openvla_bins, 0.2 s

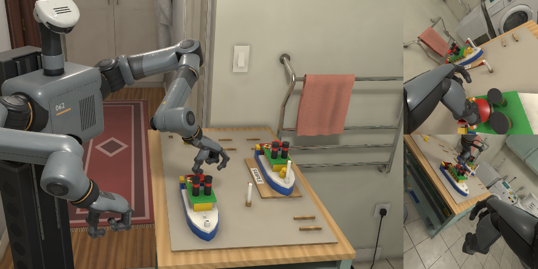R -212 231 1039, -4 91 42, 85 -20 49, 18, tips 17 22 108, 26 70 109, 6 44 75, -13 41 67. L 24 117 1415, -5 91 42, -83 20 -53, 32, tips 18 -13 110, 27 -79 110, 6 -44 74, -13 -40 67. Base. Camera 1711, 4 -90 -42

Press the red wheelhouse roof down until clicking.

128 128 128 128 128 128 49 128 128 128 128 128 128 128 128 128 128 128 128 129 121 125 128 128 128 91 129 129 128 128 128 128 128 128 128 128 128 128 128 128 128
